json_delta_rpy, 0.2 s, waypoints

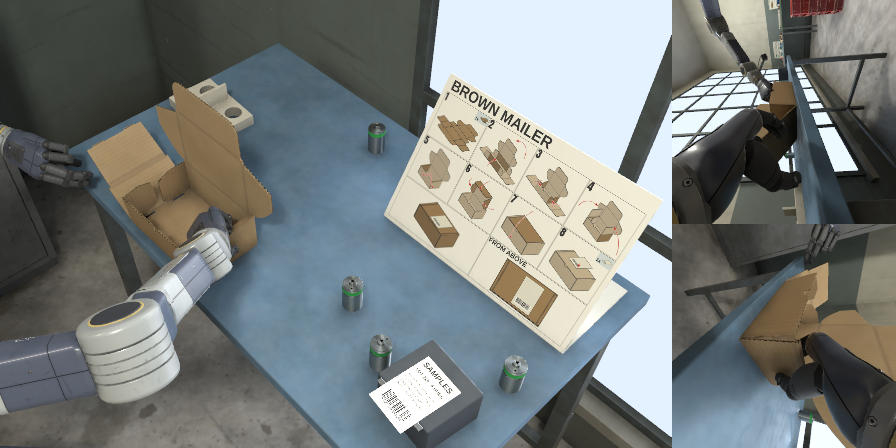R 621 -100 843, 64 2 -77, -3 100 0, 3, tips 16 43 122, 22 62 123, 7 62 123, -10 44 56, -22 42 51. L 518 266 839, 81 -30 -51, 19 95 -26, 63, tips 15 -8 124, 24 -86 126, 7 -85 126, -10 -41 66, -22 -39 60. Base. Camera 185 -862 1864, 45 49 -75, 74 -67 0

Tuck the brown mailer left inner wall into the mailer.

{"right": {"position": {"x": 0.1, "y": -0.3, "z": -13.5}, "rotation": {"roll": 0.0, "pitch": 0.9, "yaw": 0.0}, "grip": 0.00, "thumb": {"thumb_x": 4.3, "thumb_y": 32.7, "thumb_z": -19.9}, "index": {"index_x": -0.6, "index_y": -8.2, "index_z": -2.7}, "middle": {"middle_x": -1.1, "middle_y": -14.3, "middle_z": -6.6}, "ring": {"ring_x": -0.5, "ring_y": -1.5, "ring_z": 0.6}, "little": {"little_x": 0.4, "little_y": 0.0, "little_z": 0.2}}, "left": {"position": {"x": 23.6, "y": 5.5, "z": -3.3}, "rotation": {"roll": -0.5, "pitch": -0.6, "yaw": -0.3}, "thumb": {"thumb_x": 0.1, "thumb_y": 0.0, "thumb_z": 0.0}, "index": {"index_x": -0.1, "index_y": -0.3, "index_z": -0.2}, "middle": {"middle_x": 0.0, "middle_y": -0.1, "middle_z": 0.0}, "ring": {"ring_x": 0.0, "ring_y": 0.0, "ring_z": 0.1}, "little": {"little_x": 0.4, "little_y": 0.0, "little_z": -0.7}}, "base": {"forward": -0.1, "left": 0.0, "turn_left": 0.0}}
